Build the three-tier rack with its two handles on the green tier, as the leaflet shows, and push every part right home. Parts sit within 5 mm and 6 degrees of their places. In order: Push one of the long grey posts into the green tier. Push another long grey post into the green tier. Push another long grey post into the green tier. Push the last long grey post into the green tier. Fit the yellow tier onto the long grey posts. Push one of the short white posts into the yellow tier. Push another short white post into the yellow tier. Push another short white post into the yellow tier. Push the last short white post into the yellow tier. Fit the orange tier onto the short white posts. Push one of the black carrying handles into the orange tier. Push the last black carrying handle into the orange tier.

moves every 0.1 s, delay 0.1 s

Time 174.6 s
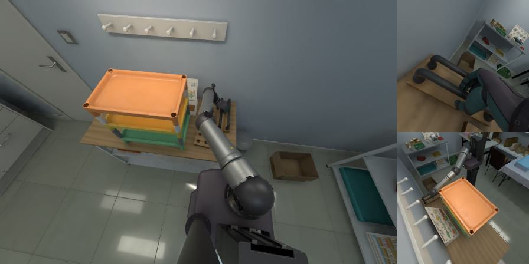C561 R548720425502599512599500486027t515524624i521567625m504565626r488568621l473572609e510636338

Rt500504500i500495500m500494500r500496500l500495500
Rt500504500i500495500m500494499r500496500l500495500
Rt500504500i500495500m500494499r500495500l500495500
Rt500499500i500495500m500499499l500495500
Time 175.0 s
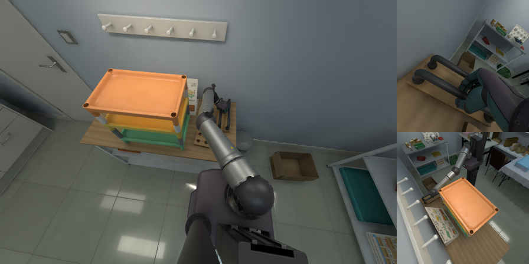C561 R548720425502599512599500486019t515526625i521561626m504560626r488562621l473566609e510636338

Ri500495500r500495500l500495500
Rt500506499i500499499m500498499r500493500l500491500
Rt501513497i500498498m500497499
Rt501517496i499497498m500496499r500499500
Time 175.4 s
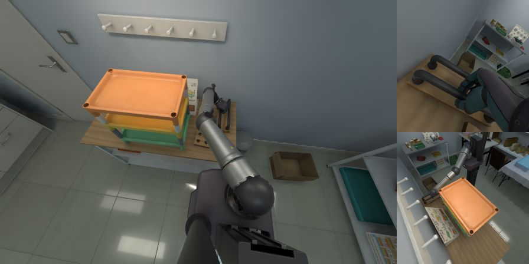C561 R548720425502599512599500486019t515526625i521559625m504559625r487558622l473557610e510636338

Rt501515496r500497499
R500492498500500500500
R500480498t501513497i500495499r501496498
R499464498e484480496
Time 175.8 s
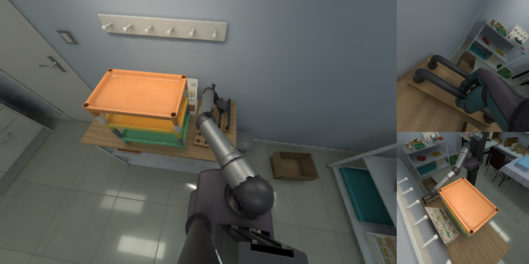C561 R548718425502599512599500487017t515527624i521560625m504559625r487558623l473557610e508635337

R497451497e479473495
R493443494
R488438490t499512497r500499499
R482436487
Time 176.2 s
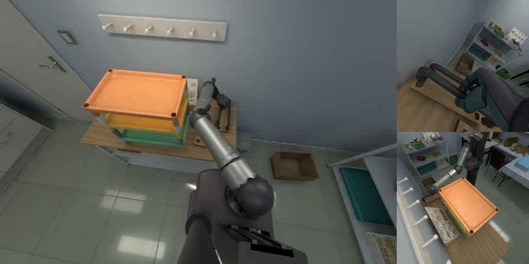C561 R546701424502599512599500486017t517528624i521560626m504558625r488557622l473556610e500624335

R477435484500499500500
R475435482e469462478
R474435481500499500500
R473436481500499500500
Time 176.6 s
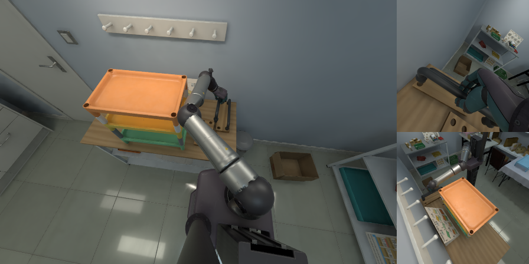C561 R538680419501599512599500487017t517528624i521560626m504558625r488558621l473556610e489611328

R472437481t498512497r500499500
R470439479500499500500
R468440478500499500500
R465442476500498501500e481472472
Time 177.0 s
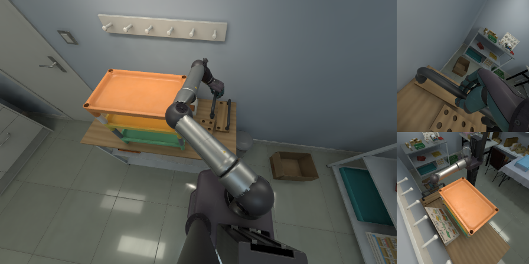C561 R528660413501599513599500489017t516528624i521560626m504559625r487558622l473556610e482599320

R464443476e484473472
R463444475e486475472
R463444475500499500500
R463444475500499500500
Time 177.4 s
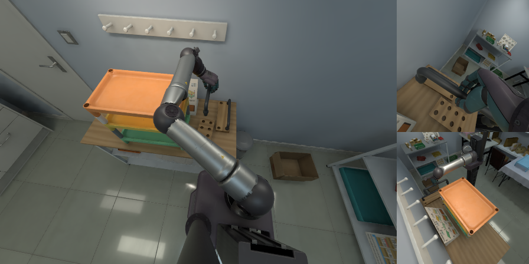C561 R515641405500599513600501490017t516528624i521560626m504559625r487558622l473556610e477589310

R463444475
R463444475500499500500t497512497m500496498r500498499
R463444475500499500500
R463444474500499500500
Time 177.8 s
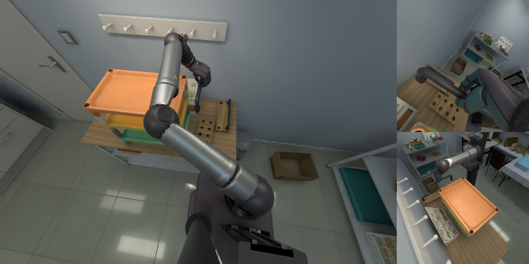C561 R502623397501599513600501491017t515527624i521560626m504558625r487558622l473556610e475581302

R462444474500499501500e500483484
R460448473
R457453471500499501500
R458466471
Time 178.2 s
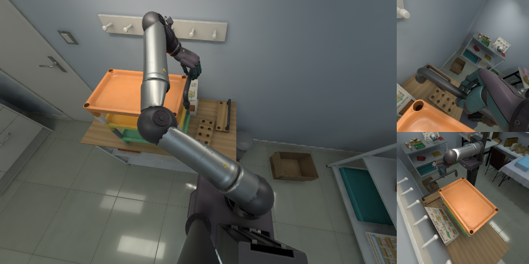C561 R489605389500599513600501492017t515527624i521560626m504558625r487558621l473556610e475575296

R462482473
R471499479
R483511487
R493514494
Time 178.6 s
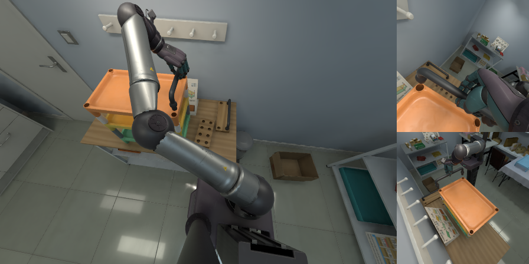C561 R478602382500599513600501493017t515527624i521560626m504558625r487558621l473556610e473575292

hold
R501504498
hold
hold
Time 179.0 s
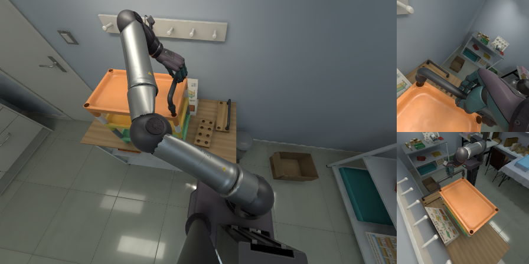C561 R477605382499599513600501493017t515527624i521560626m504558625r487558621l473556610e472575291

hold
Rt497512497l499502500
Rl500502500
Rl500502500
Rt498512497
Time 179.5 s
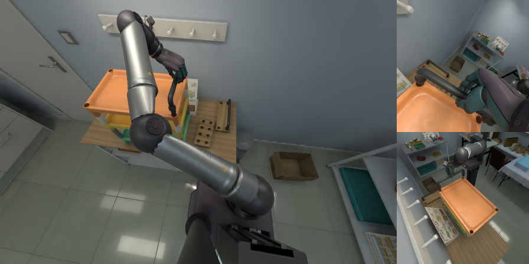C561 R477605382499599513600501493017t515527624i521560625m504559625r487558622l472558610e472575291

Rl500499500
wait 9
R501500499
R501502499501500501500
R501503499501500502500
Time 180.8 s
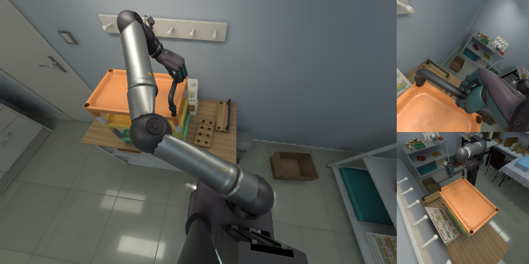C561 R477605382499599513600501493017t515527624i521560625m504559625r487558622l472557610e472575291

R502503499502501503500
R502502499
R502502499
R502502499501500501500
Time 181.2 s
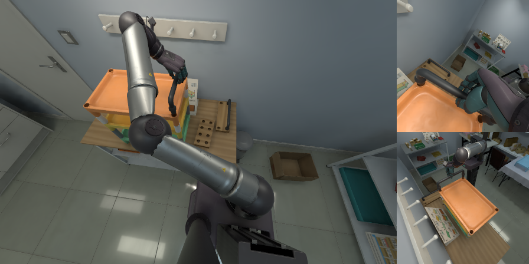C561 R477606382497599515600504492017t515527624i521560625m504559625r487558622l472557610e472575290

hold
R501505499
R501508498
R501511498
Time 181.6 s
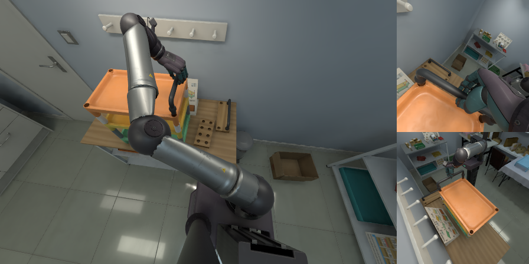C561 R477608382496599516600505492017t515527624i521560625m504559625r487558622l472557610e472575289

R501511498
R501510499
R501511499
R501512499
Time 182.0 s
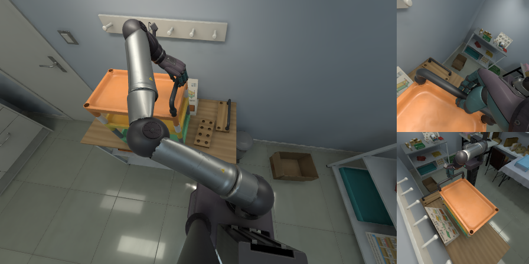C561 R477612382496599515600505492017t515527624i521560625m504559625r487558622l472557610e471577289

R501514498
R501514498e495509499
R501513498
hold
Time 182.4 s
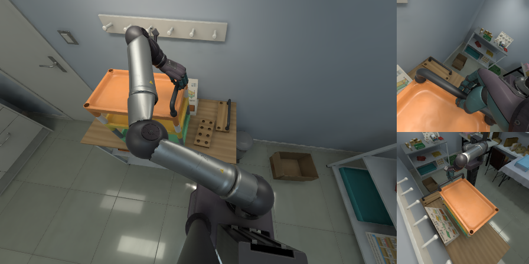C561 R477616382496599515600505492017t515527624i521560625m504559625r487558622l472557610e469579288

hold
R501502499
hold
hold
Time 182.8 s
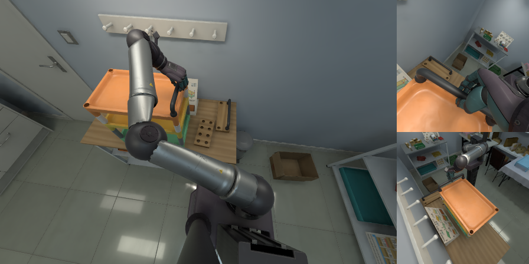C561 R477618382496599516600505492016t514528624i521559625m504558625r487558621l472557610e469579288

hold
R501500498t499506498i500498499m500498499r500499500
R501499498t501500500i500501500m500501500r500501500
Rt500498500i500503500m500503500r500503500l500502500
R501498498t500496500i500504500m500505500r500505500
Rt500490500i500512500m500513500r500513500l499515500
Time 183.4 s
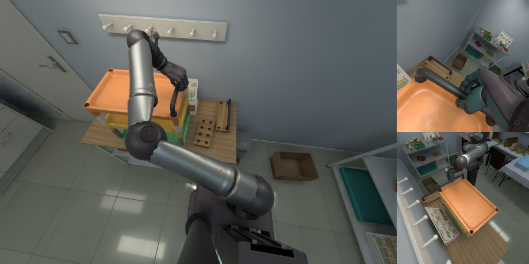C561 R477618382496599515600505492021t514525624i521562625m504561625r487560621l473558610e469579288

Rt501486500i500518500m500516500r500519500l500521500
R501498499t501491500i500515500m500515500l500517500
R501496499r500510500l501512499
R502485499
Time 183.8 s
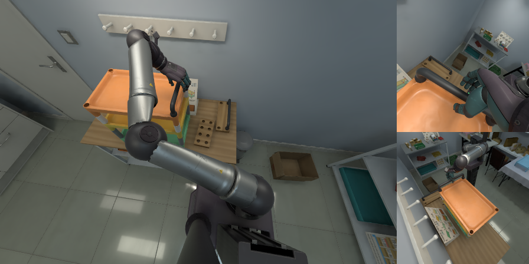C561 R477617382496599515600505492050t515514624i521579625m504578625r487579621l472579610e469579288

R506473501
R519465506
R533467513
R548482520500501500500
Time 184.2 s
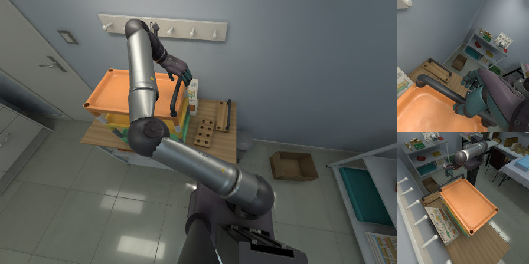C561 R482608384496599515600505492051t515514624i521579625m504579625r487580621l473582609e473575291

R555500525e511499522
R556521525e506506521
R553535523500501499500e502513520
R548545520500501499500e500516519
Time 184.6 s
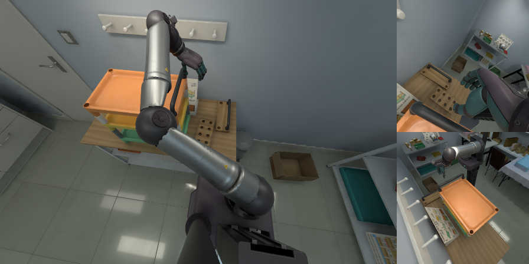C561 R499612393497599515600505491051t515514624i521579625m504579625r487580621l473582609e475575297

R545550519500501499500e500520520
R543552518499501499500
R543553518
R542553518500502499500
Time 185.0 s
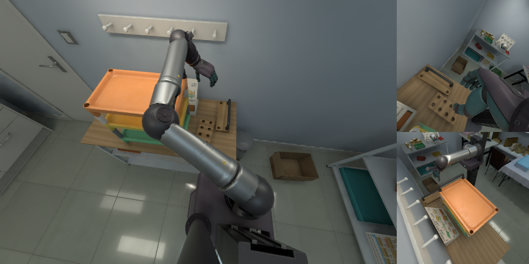C561 R514629399498599514599503490051t515514624i521579625m504579625r487580621l473582609e476582304

R542553517
R542553517500502499500
R541553517
R540555517499501499500e513532530
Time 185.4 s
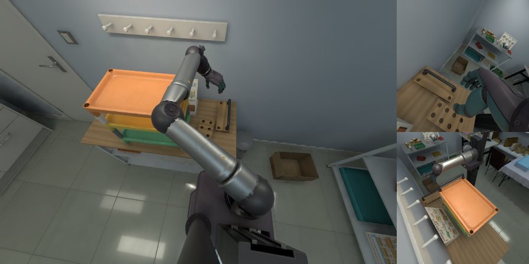C561 R527647406499599513599503488051t515514624i521579625m504579625r487580621l473582609e479589313

R539555517
R539556517500501499500
R539555517500501499500
R539555516
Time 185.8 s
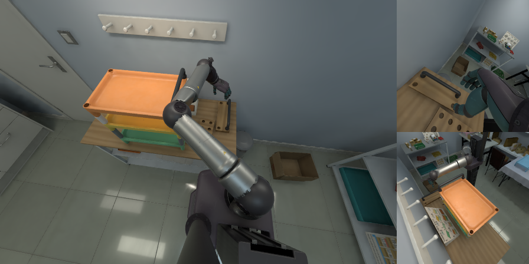C561 R540666412500599512599501487051t515514624i521579625m504579625r487580621l473582609e485600322

R539555517500501499500
R539555517500501499500
R539556517e532541526
R538555516500501500500
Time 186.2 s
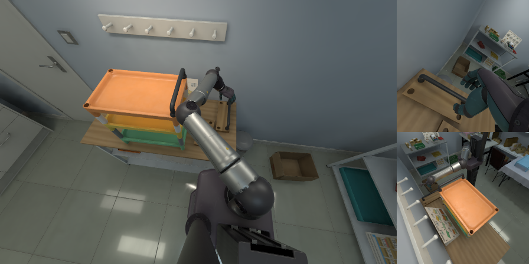C561 R552684418502599512599500486051t515514624i521579625m504579625r487580621l473582609e494612332

R536554515
R529548511
R520542507
R511533503
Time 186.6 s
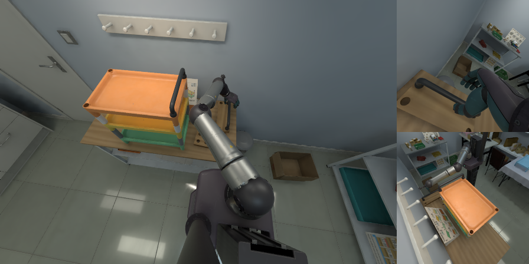C561 R562701422502599511599500485051t515514624i521579625m504579625r487580621l473582609e505623338

R505526501
R503516500
hold
hold
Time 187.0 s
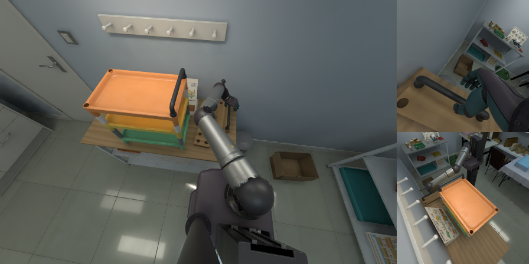C561 R564709423502599512599500486051t515514624i521579625m504579625r487580621l473582609e508628339

hold
R500507498t500506500i500495500m500496500r500495500l500495500
R500516498
R500523497t500506500i500495500m500496501r500495500l500495500
R501524498t500504500i500495500m500496501r500495500l500495500
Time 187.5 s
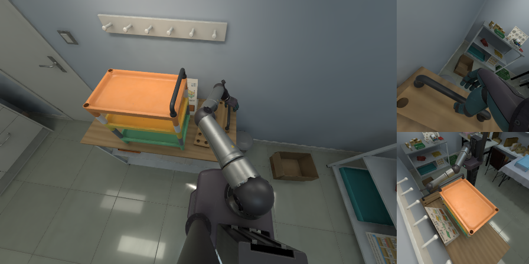C561 R563712423502599512599500485042t515519624i521575625m504575625r487576622l473578609e509630339

R501521498t500504500i500495500m500496500r500495500l500495500
R501517498t500504500i500495500m500494500r500495500l500495500
R501511498t500504500i500495500m500494500r500495500l500495500
Rt500504500i500495500m500495500r500495500l500495500
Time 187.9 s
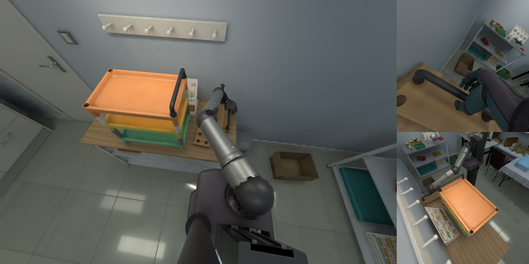C561 R563719422502599512599500486032t515523624i521570625m504570625r487570622l473572609e511634339

R501501499t500504500i500495500m500495500r500495500l500495500
Rt500504500i500495500m500495500r500495500l500495500
Rt500505500i500495500m500495500r500495500l500495500
Rt500505500i500495500m500495500r500495500l500495500
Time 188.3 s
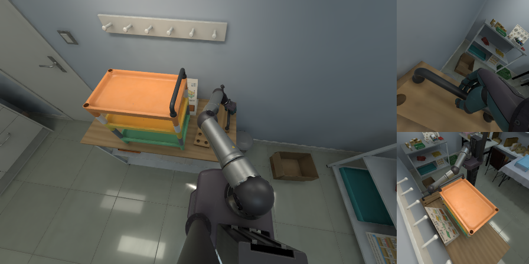C561 R563720422502599512599500486021t515527625i521564625m504564626r487564622l473566609e511634339

Rt500500499i500499500m500494500r500495500l500495500
Rt500504499i500498499m500499499r501499500l500495500
Rt501509498i500497499m500499499r501499500
Rt501515496i500494498r500499500
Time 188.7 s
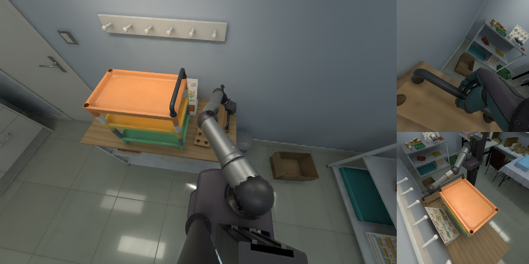C561 R564720422502599512599500486019t515527625i521561625m504561626r487561622l473559609e511634339

Rm500498499r500498499
Rt501513497i500493498m500496499
R501494499r500497499
R501484499r500498499
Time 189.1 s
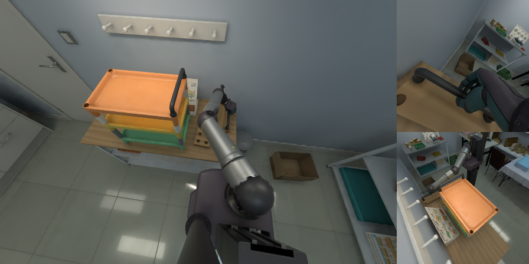C561 R564720422502599512599500486018t515529624i521561625m504561626r487561622l473559609e511634339

R500473498e490487499
R500464495
R499455493
R500446490
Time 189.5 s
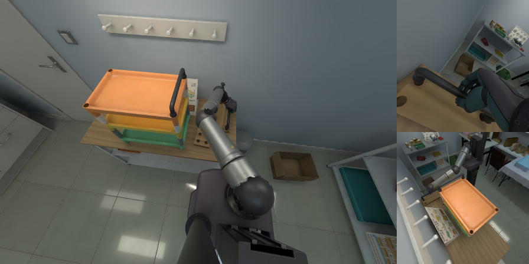C561 R563712422502599512599500486017t516529625i521562625m504561626r487561621l473558609e506628338

R499438489
R499434487
R499433487e481460489
R499432487
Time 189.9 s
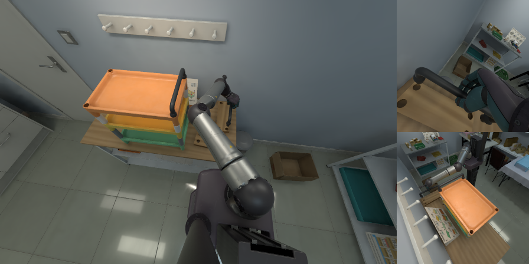C561 R563692419501599512599500486017t516529625i521562625m504561626r487561621l473558609e499614335

R499432487
R500432487
R500432486
R500432486e493465487
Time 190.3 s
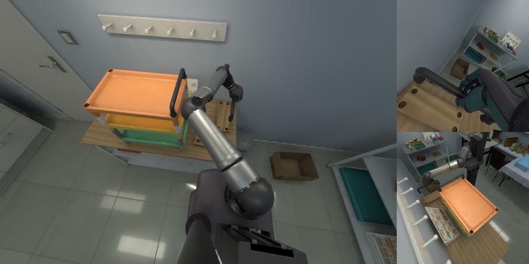C561 R562669415501599512599500486017t516529625i521562625m504561626r487561621l473558609e495600331

R499432487
R499432487
R499432487t499512496i499493498
R500432487
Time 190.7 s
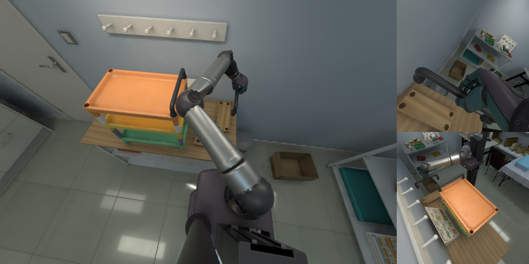C561 R562647411502599512599500486017t516529625i521562625m504561626r487561621l473558609e493588326

R499432487
R499432487e504472488
R500431486
R500432486
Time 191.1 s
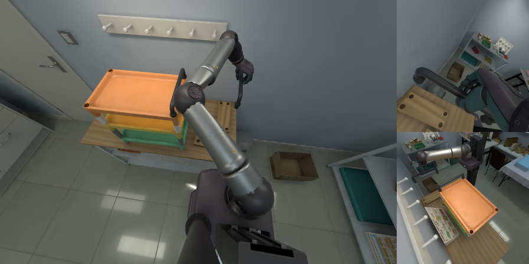C561 R561625407502599512599500486017t515529624i521562625m504561626r487561621l473558609e494578321

R500432487
R500433487
R500438488
R500445489e513484496
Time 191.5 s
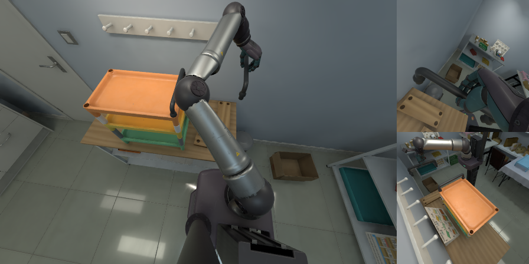C561 R561602403502599512599500486017t515529624i521562625m504561626r487561621l473558609e498569318

R500457491
R500469493
R500480495
hold
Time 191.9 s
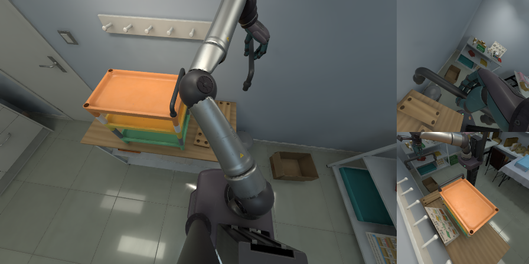C561 R560588401502599512599500485017t515529624i521562625m504561626r487561621l473558609e501565317

R501495498
hold
hold
hold
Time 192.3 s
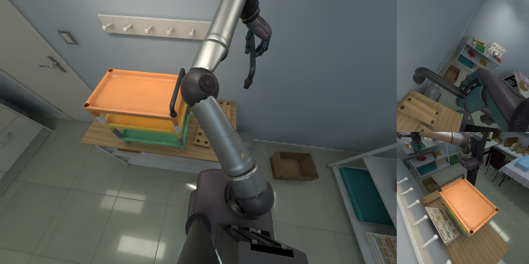C561 R560587400502599512599500485017t515529624i521562625m504561626r487561621l473558609e502565317

B500501500
B500504500
B500510500
B500518500
B500527500
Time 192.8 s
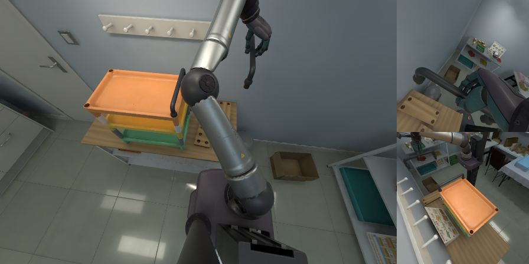C561 R560587400501599512599500485017t515529624i521562625m504561626r487561621l473558609e500565317

B500534500
B500541500
B500547500
B500552500
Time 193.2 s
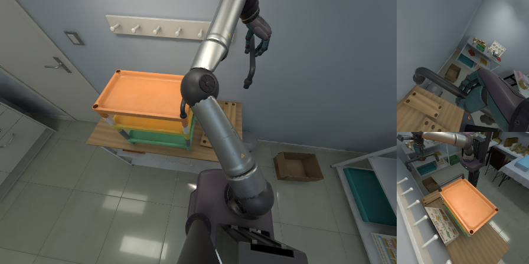C561 R560587400501599512599500486017t515529624i521562625m504561626r487561621l473558609e498565317

B500557500
B500561500
Rt499511497m501496498r500499500 B500565500
B500568500
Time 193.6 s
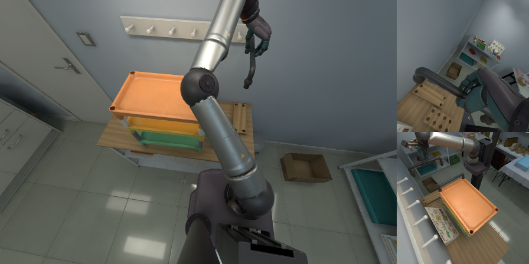C561 R560587400502599512599500486017t515529624i521562625m504561626r487561621l473558609e498565318

B500570500
B500571499
B500570500
B500569500
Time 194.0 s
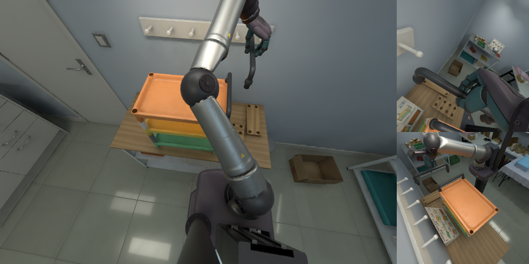C561 R560587400502599512599500486017t515529624i521561625m505561625r487561622l473558609e498565318

B500568500
B500566499
B500562500
B500557500
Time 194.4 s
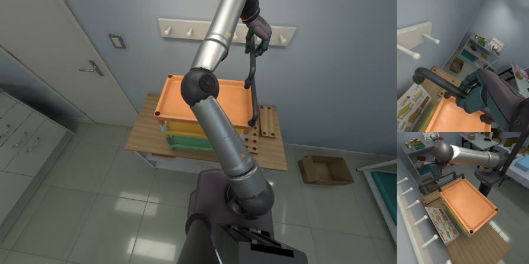C561 R560587400502599512599500485017t515529624i521561625m505561625r487561622l473558609e499565317

B500553500
B500547500
B500541500
B500534500
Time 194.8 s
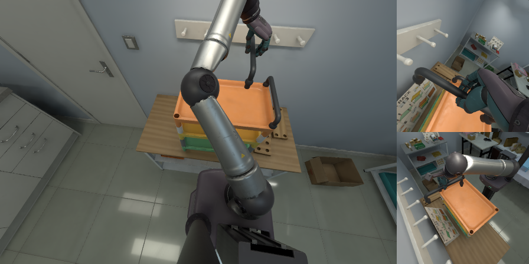C561 R561587400502599512599500485017t515529624i521561625m505561625r487561622l473558609e501565317

B500527500
B500519500
B500511500
hold
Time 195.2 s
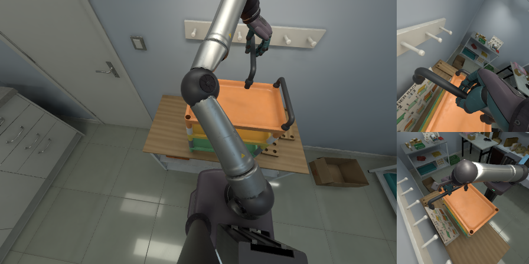C561 R561587400502599512599500485017t515529624i521561625m505561625r487561622l473558609e502565317

hold
hold
hold
Rr501498499
